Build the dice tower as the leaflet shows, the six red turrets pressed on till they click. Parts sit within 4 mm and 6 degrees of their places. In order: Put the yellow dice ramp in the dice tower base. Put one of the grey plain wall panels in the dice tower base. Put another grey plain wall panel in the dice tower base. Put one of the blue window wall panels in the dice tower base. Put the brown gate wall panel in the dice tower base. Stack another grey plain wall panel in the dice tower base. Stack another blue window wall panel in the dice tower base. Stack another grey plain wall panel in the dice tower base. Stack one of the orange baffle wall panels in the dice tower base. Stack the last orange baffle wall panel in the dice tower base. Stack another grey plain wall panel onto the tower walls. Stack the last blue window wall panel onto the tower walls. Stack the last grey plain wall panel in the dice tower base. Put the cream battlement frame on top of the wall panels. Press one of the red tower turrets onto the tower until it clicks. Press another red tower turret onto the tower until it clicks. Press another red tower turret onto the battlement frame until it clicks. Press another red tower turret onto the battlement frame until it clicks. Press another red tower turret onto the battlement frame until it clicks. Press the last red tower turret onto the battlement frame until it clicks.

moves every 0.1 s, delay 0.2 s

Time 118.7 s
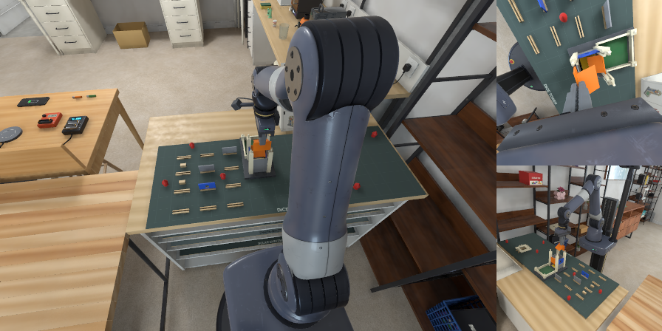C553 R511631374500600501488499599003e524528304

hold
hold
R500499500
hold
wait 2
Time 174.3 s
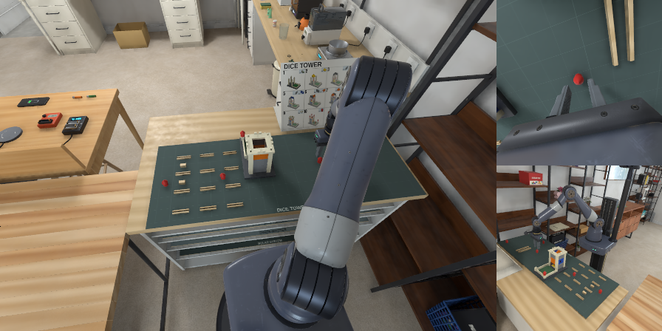C553 R577668390500600500599500513035e555553332

R500517499
R500513499
R500508499
R500503499
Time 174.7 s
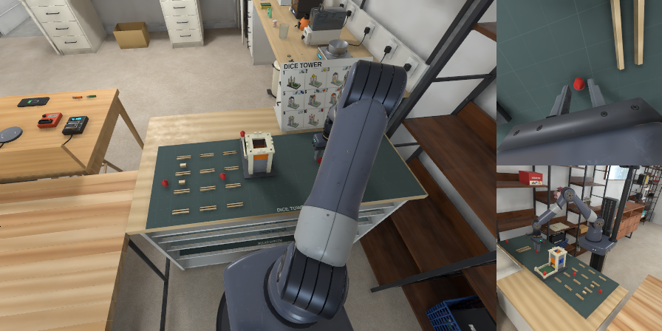C553 R576674390500600501599500514035e556556334

hold
R500500499500500500465
hold
hold
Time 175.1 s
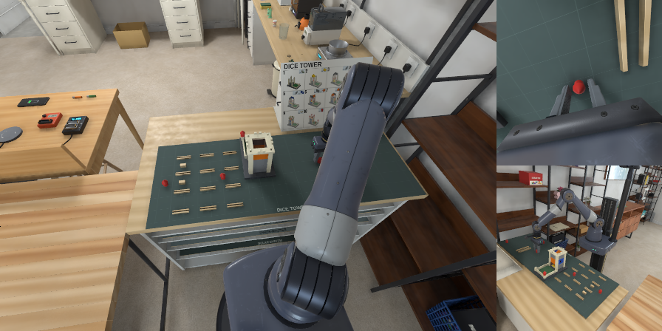C553 R576677390500600501599499514035e556558335

hold
hold
hold
hold
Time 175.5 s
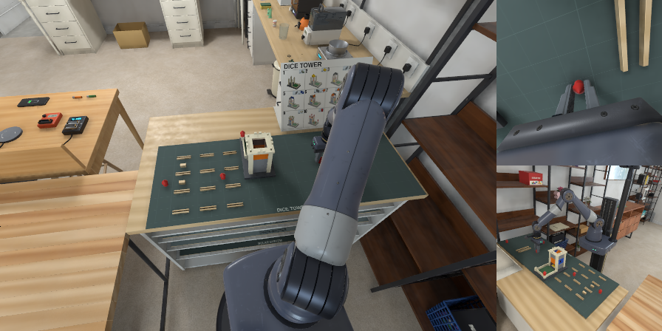C553 R576677390500600501599500514021e556558335

hold
R499492500
R498484501
R490474505
R479468511500499500500
R468469517500496500500
R460474521500494500500
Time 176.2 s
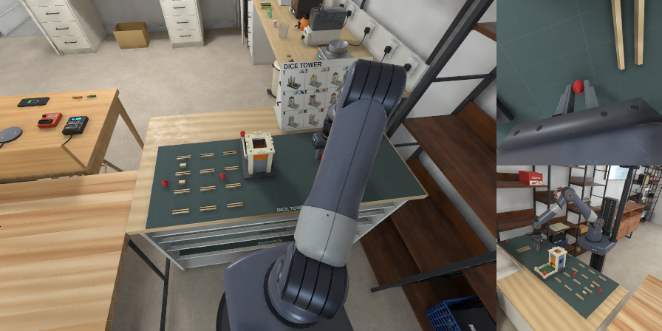C553 R574671391500600501599500514021e554554334

R455479524500493500500
R454484525500493500500
R453488525500493501500
R453491525500493501500
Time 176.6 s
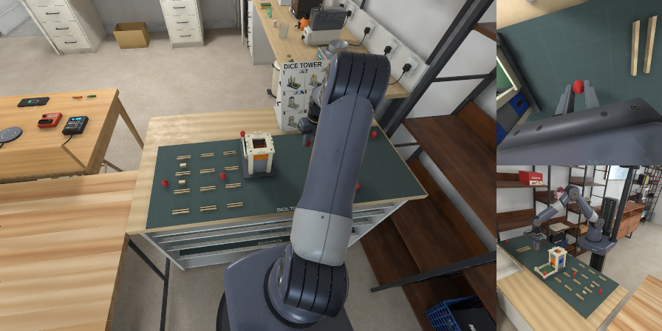C553 R558659400501600501598499521021e544551333

R453494525500493500500
R453499524500493500500
R455503524500494500500
R458508523
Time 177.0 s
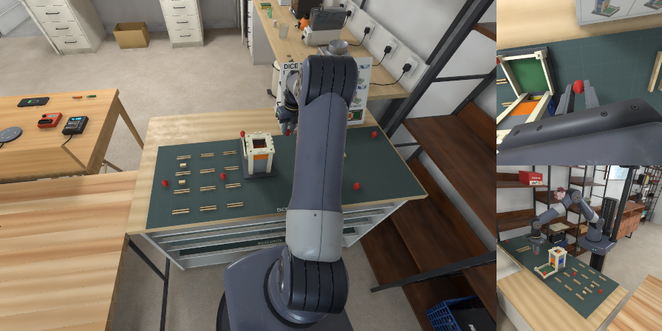C553 R538655411501600501595499531021e534555338

R469513516501499500500
R480515510
R491512505
R497508501
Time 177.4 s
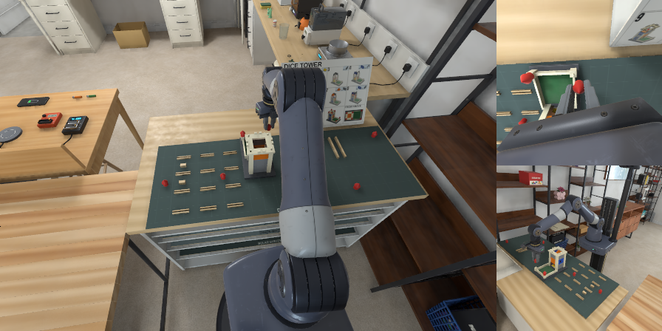C553 R520659420501600500593499537021e525564344

hold
hold
hold
hold
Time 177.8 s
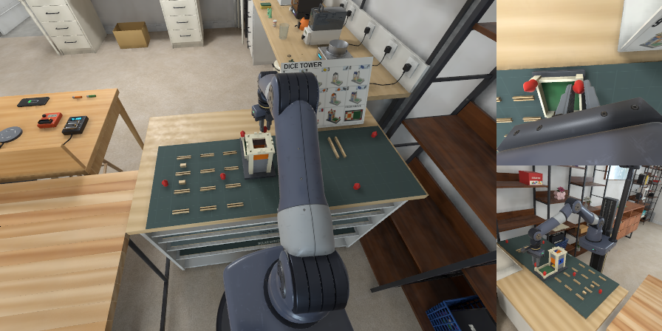C553 R518663422501600501593499537021e524567346

hold
hold
R501499499
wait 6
R501503499
R501507499
R501509499
R500509499
